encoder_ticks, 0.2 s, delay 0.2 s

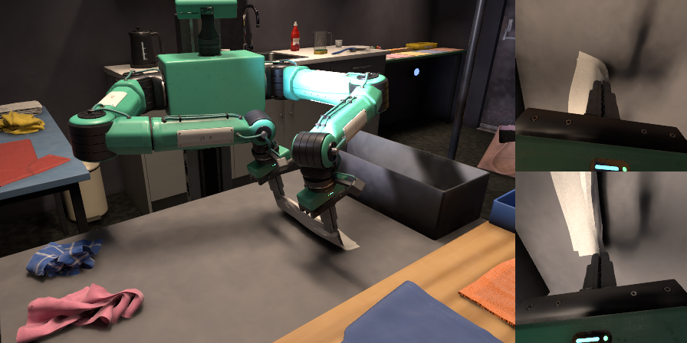R joints 88 19 -92 106 94 -71 72, 483 69 67, -8 30 -95, 23 -92 -31, 2. L joints 94 16 -99 70 89 -99 67, 684 113 69, -7 28 -96, 23 -93 -29, 2. Torso joints 450. Base. Camera 1339 -293 534, -87 31 -40, 34 94 -2
3055,2264,1004,3251,3114,1236,2864,2,3113,2226,919,2845,3063,922,2816,2,450,0,0,2048

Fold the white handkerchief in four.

3008,2338,1013,3272,3113,1285,2801,0,3096,2138,888,2748,3052,895,2806,5,449,0,0,2048
